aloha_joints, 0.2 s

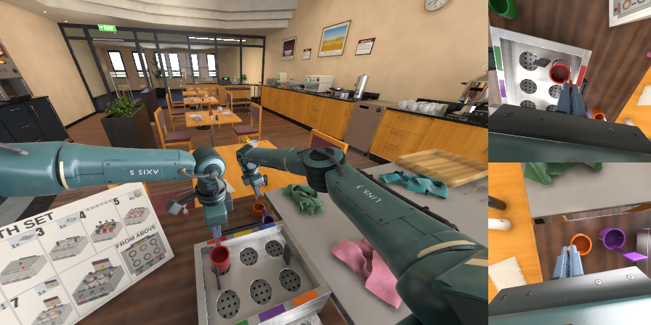R joints 88 18 -112 41 -89 79 -70, 630 -274 108, 1 -26 -96, -100 -9 1, 3. L joints 106 4 -106 90 -74 75 -10, 412 -57 207, 1 -1 -100, 100 -3 1, 3. Torso joints 429. Base. Camera 115 -30 583, 82 -29 -49, -33 -94 0
[1.846, 0.069, -1.847, 1.573, -1.294, 1.316, -0.171, 0.03, 1.536, 0.316, -1.949, 0.724, -1.553, 1.383, -1.228, 0.03, 0.429, 0.000, 0.000, 0.000]

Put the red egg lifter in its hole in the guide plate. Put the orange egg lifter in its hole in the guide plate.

[1.838, 0.067, -1.853, 1.574, -1.302, 1.309, -0.170, 0.00, 1.536, 0.315, -1.949, 0.723, -1.553, 1.384, -1.228, 0.00, 0.430, 0.000, 0.000, 0.000]
